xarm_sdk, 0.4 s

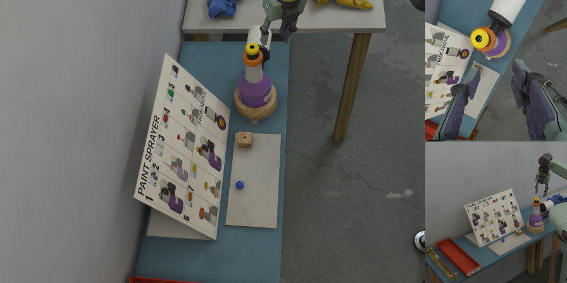R 743 -14 335, 20 -1 -98, -63 -77 -12, 46. Base. Camera 380 692 1143, 36 -39 -85, -85 -52 -12
arm.set_servo_cartesian([743.1, -13.6, 334.8, -172.9, -9.4, -40.5])
arm.set_gripper_position(325)
base.move(0.0, 0.0, 0.0)

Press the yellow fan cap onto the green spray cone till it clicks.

arm.set_servo_cartesian([720.9, -13.4, 335.5, -170.7, -11.8, -41.0])
base.move(0.2, 0.0, 0.0)
